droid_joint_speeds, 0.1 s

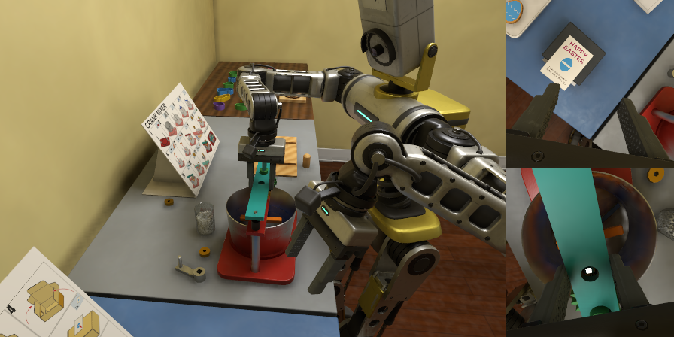R joints 93 16 -84 103 -86 95 -163, 377 2 200, 1 1 -100, 94 -35 0, 42. L joints 95 84 -68 114 91 -95 -140, 406 389 302, 38 -1 -93, 16 -99 7, 64. Torso joints 469. Base. Camera 567 745 705, -19 -84 -52, -98 22 0

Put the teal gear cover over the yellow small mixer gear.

[-0.01, -0.05, -0.02, 0.00, -0.02, -0.01, 0.05, 0.72, 0.00, 0.02, 0.00, 0.00, 0.01, 0.01, -0.02, 0.42, 0.000, 0.000, 0.000, 0.00]
